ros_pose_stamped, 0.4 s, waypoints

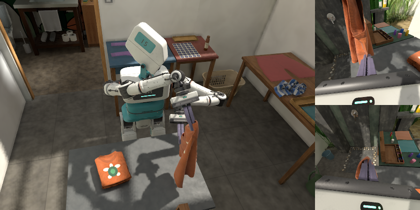R 607 116 1299, 74 14 -65, 0 -98 -21, 3. L 505 124 1051, 87 -18 -47, -21 -98 0, 2. Base. Camera 1205 -251 2069, -70 21 -68, 24 97 6
right_pose: {position: {x: 0.6071, y: 0.1161, z: 1.2989}, orientation: {x: -0.908, y: 0.041, z: -0.405, w: 0.098}}
right_gripper: {position: 0.0028}
left_pose: {position: {x: 0.5048, y: 0.1242, z: 1.0513}, orientation: {x: 0.851, y: -0.089, z: 0.514, w: 0.053}}
left_gripper: {position: 0.0025}
base: {forward: 0.0000, left: 0.0000, turn_left: 0.000}

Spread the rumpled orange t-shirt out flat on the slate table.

right_pose: {position: {x: 0.6071, y: 0.1159, z: 1.2994}, orientation: {x: -0.908, y: 0.042, z: -0.406, w: 0.098}}
right_gripper: {position: 0.0052}
left_pose: {position: {x: 0.5046, y: 0.1241, z: 1.0516}, orientation: {x: 0.852, y: -0.091, z: 0.513, w: 0.054}}
left_gripper: {position: 0.0005}
